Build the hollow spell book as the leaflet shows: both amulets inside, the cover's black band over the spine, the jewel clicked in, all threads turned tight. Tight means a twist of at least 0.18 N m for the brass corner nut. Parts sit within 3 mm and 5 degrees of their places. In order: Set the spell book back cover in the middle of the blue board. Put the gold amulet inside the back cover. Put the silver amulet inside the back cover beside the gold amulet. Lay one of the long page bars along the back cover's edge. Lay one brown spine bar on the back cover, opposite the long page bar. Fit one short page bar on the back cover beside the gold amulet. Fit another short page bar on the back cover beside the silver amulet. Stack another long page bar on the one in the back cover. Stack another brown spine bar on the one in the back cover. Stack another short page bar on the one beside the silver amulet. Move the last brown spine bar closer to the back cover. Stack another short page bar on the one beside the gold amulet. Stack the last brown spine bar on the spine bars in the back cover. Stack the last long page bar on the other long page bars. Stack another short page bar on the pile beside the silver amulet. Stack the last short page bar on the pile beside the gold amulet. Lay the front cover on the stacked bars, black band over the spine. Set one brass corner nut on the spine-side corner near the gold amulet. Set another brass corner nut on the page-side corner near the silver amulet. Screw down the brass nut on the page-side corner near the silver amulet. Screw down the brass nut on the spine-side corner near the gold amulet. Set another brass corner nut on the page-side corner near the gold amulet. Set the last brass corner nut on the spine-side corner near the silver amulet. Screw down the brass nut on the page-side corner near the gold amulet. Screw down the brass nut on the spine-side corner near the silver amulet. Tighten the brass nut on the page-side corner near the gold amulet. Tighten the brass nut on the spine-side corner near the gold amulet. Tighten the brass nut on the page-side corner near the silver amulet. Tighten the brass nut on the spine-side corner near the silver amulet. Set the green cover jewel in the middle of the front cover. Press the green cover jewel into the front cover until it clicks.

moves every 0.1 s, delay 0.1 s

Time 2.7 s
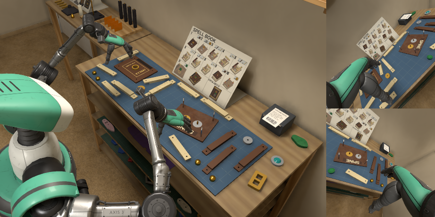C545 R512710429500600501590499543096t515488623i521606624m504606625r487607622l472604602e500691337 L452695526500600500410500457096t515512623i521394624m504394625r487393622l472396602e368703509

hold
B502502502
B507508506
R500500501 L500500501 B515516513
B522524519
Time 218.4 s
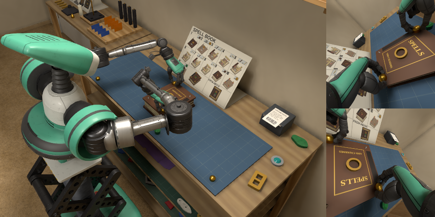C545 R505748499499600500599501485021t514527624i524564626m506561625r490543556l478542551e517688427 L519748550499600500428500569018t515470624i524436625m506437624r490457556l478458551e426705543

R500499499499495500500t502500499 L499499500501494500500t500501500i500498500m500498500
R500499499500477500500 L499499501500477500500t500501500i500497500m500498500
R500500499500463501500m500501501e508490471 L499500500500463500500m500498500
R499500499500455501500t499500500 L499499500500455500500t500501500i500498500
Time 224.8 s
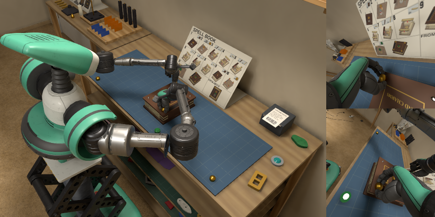C545 R505748498502600500451501587020t515531623i523565625m506566625r490540562l479540556e520686395 L519748550499600500491500400020t516470624i524435625m506435625r490460563l479460557e430707537

R499499500500540500500r500501497l500500498e499498497 L499500500499541500500t499490498i499505499m500504499r500500497l500500498
R500499500500541500500l500501498e501512501 L499500500500542500500l500500498
R500499501500545500500 L500500500500545500500t498491498r500499497l500499498
R500499501500549499500t502508498r500501498l500501498 L500500500499549501500
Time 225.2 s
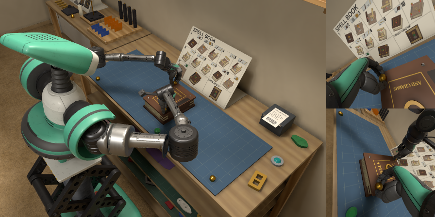C545 R505748498502600499515501599019t515531624i524564625m506565625r490541558l479540553e520686393 L519748550499600500432499427019t516470624i524435625m506436625r490460559l479460553e418707548

R500498501500550499500 L499499500499550500500
R500499500500550500500 L499499500499550499500m500505498r500499499l500499499
R500499500499550500500m500495498r499501499l500501499e498499546 L500499500499550499500
R500499500499550499500e494494551 L500499500499550500500
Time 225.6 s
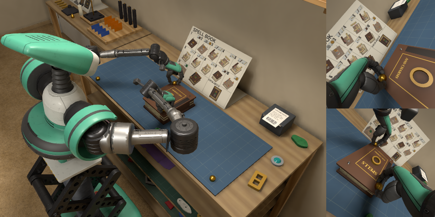C545 R505748499500600499576500565019t515531624i524564625m506565625r490542556l478541551e521688405 L519748550498600501401498490019t515469624i524436625m507435625r490459557l478459552e411709552

R500499500499550499500 L500498500499550500500r499499499
R500499500499549500500r500501500e489493545 L501499500499549500500
R500499499498540500500t501504499i499498499m500498499e488483537 L501499500499540499500t499496499i500502499m500502499
R500498499498529500500t500499500i500501500m500501500r500499500e490487526 L500498499500528499500t499500500i500499500m500499500r501501500
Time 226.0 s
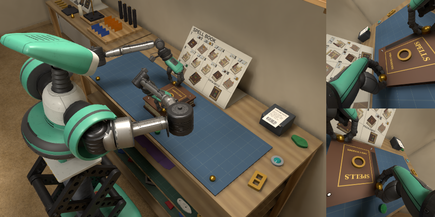C545 R505748499499600500600501498019t515531624i524564625m506565625r490543556l478542551e518687424 L519748550499600501419498558019t515469624i524436625m507435625r490458556l478458551e422706546

R499498499499512500500r500499500 L499498499500512500500t500501500
R499499499500494500500t500499500i500502500m500502500 L500499499500495500500t500502500i500498500m500499500
R499500499500477500500t500499500i500501500m500501500 L500499500501477500500m500498500
R499500499500463500500e508491472 L499500500501463500500
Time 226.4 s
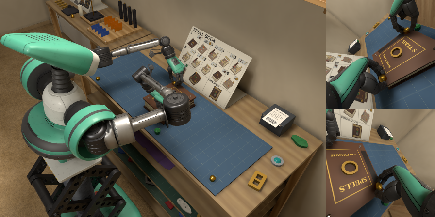C545 R505748499499600499598501478023t515529624i524566625m506567625r490542556l478542551e516683429 L519748550500600500432500573023t515472624i524434625m507434625r491459556l478458551e428703541

R500499500500455500500 L499500499500455499500m500499500
R500499499500452500500 L499500498500452499500t500501500i500499500m500501500r500500501l500501501
R500500499501450501500e507497453 L500500498500450500500m500501500e482508508
R500500499501449501500 L500499499500449500500r500500501
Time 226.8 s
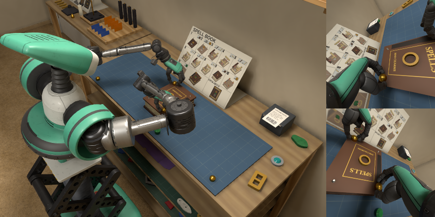C545 R505748499501600498593500538024t515529624i524567625m506567625r490542556l478542551e519680415 L519748550499600501402499521024t515472624i524433625m507432625r491459556l478458551e413708551

R500499499501449500500 L500499500500449499500
R499499499501450500500l500500501e499503462 L500499500501450499500
R500500500501452501500 L501499500501452500500r500500501l500500501
R500500500500456501500m500499500 L501499500500456500500r500502503l501501504
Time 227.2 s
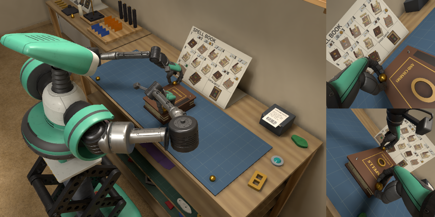C545 R505748498502600498542501591024t515528624i524567625m506568625r490542556l478542551e520681397 L519748550499600500414499450025t515473624i524432625m507433625r491459557l478459552e414710550

R501499500501460501500 L500500500500459500500
R501499501501461501500 L499500500500460501500t500501500r499501505l500500503e529491480
R500499501501461501500 L499500500500460501500r499499504l500500502
R500500500501461501500t500499501i499498500m500498500r500498508l501498506e503524510 L500499500501460501500t500499500i500502500m500502500r499499505l500501504
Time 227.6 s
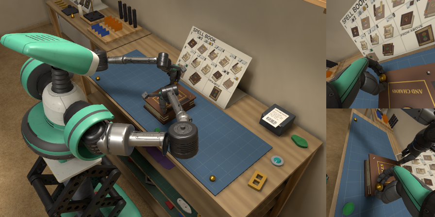C545 R505748498503600499482501598024t515528624i524567625m506567625r490542556l478542552e520682393 L519748550500600499459499409025t515473624i524432625m507433625r491461561l479460556e424709543

R500500500501467501500t500501500i499499500m500499500r500498510l501497508 L500500499501467501500t500499500i500501500m500501500
R500500500500475501500t500505499i499498499m500497499r500499507l501498506 L500499499500476501500t500494499i500503499m500502499r500500501l501501501
R500499500500486500500t501510497i500496499m500496498r500501500l501500500 L499499499500486501500t501490498i499505499m499504499r500500497l501500497
Rt501511497i500496499m500496498r500500497 Lt501488497i499505499m499505498l501500497
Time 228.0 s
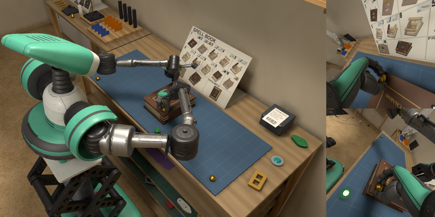C545 R505748498501600501439500579023t515528624i523565625m506566625r490540565l479539559e521690398 L519748550500600500506500400024t515473624i524434625m507435625r490460566l478461560e435706532

Ri500496499m500495498r500500497l501501497 Lr500500497
Rt500509498r500500497 Li499506499m500504499r500500497l501500498
Rr500500497l500500498 Ll501499498
R499499500500506500500l500500498 L499500501500506500500r500500497l500500498e494498507
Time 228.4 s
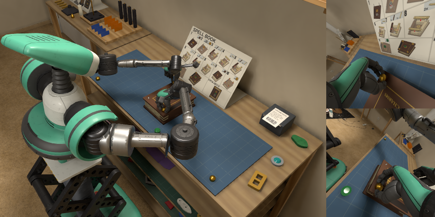C545 R505748498501600501435500576020t516530624i524563624m506565625r490540561l479540555e521690399 L519748550499600500511500401019t515470624i524435625m506436625r490460561l479461556e437706530

R499499500500514499500r500501497l500500498 L499500501500514500500r500499497l500500498
R500500500500525499500 L499499501499525500500
R500500500500535499500t501509498r500501498l500501498 L500500500499535500500r500499498l500499498
R500499500500540500500 L500500500500541500500
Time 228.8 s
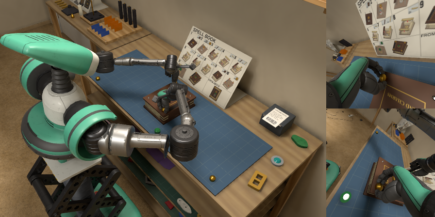C545 R505748498502600500452501588019t515530624i524563624m506565625r490541558l479540553e520688395 L519748550499600500491500400019t516470624i523435625m506437625r490459559l479460553e432706536

R500500500500541500500m500494498r500501498l500501498 L500500500500542500500
R500500500499541500500 L500500500500541500500t499490498r500499499l500499499e471501523
R500500500499543500500 L500500499499543500500
R500500500499547500500i499496499m499493498r499501500l500501500 L500500499499547500500
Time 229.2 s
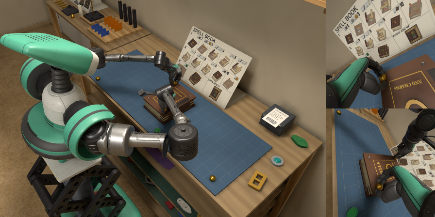C545 R505748498502600498517502599019t515531624i524564624m507566625r490542556l478541551e520684393 L519748550499600501430500428019t516470624i523435625m506437625r490459557l478459552e420708547

R501500500500550499500 L499500499499549500500r499499499l500499499
R501500500500551499500 L499500499499550500500
R501500500499550499500 L500500500499550500500
R500500499499550499500e496500547 L500500500499550499500
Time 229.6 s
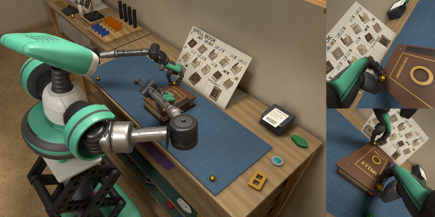C545 R505748499500600498578501563019t515531624i524564624m506565625r490543556l478542551e521685404 L519748550498600501400499492019t515469624i524435626m506436625r490458556l478458551e411709552

R500499499499550499500 L500500500499550499500
R500499499499549500500e491503543 L500500500500549500500
R500499499499544500500t500505499i499497500m500496499e489494538 L501500499500544500500t499495498i500504498m500502499
R499499499499533499500t500501500i500499500m500499500e490488528 L500500499500533500500t500499500i500501500m500501500
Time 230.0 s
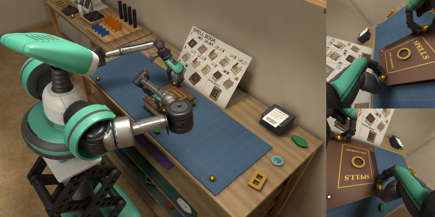C545 R505748499498600498600502504019t516531624i524564625m506565625r490543556l478542551e518686423 L519748550500600502415499553019t515469624i524435626m506436625r489458556l478458551e419708547

R499499499499518499500t500499500i500501500m500501500 L499500499500519500500t500501500i500499500m500499500
R499499499500501500500t500499500m500502500 L499500499500502500500t500501500i499498500m500498500
R500499499500484500500t500499500i500501500 L499500499500485500500t500502500i500498500m500498500
R500499499500468500500e507493477 L499499500500468500500i500498500m500498500
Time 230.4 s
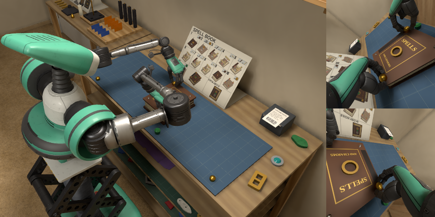C545 R505748498498600498598501478022t516529624i524566625m506567626r490543556l478542551e516683430 L519748550501600501432500573023t515471624i523433625m506435625r489458556l478458551e427704542

R500500500501457500500 L499499500500457500500i500499500
R499500500501452501500e509492458 L500499499500452499500
R500499499501451501500 L501500498500451499500e478506511
R500499499501450501500i500498500 L501499498499450499500
